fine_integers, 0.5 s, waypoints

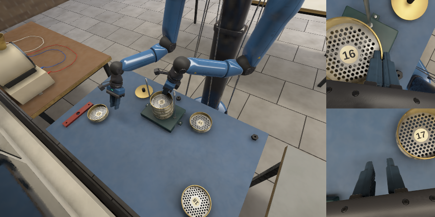R 569 -356 85, 50 3 -86, 6 -100 0, 24. L 364 -133 144, 10 -39 -91, -97 -26 1, 5. Base. Camera 824 241 800, -44 -39 -81, -58 81 -8
56870,-35606,8494,-30196,-946,-8152,2400,36422,-13290,14390,22600,-17280,4745,483,0,0,0

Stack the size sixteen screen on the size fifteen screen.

56863,-35609,8494,-30195,-946,-8153,2400,36410,-13295,14193,22600,-17283,4740,2383,10,-8,-1
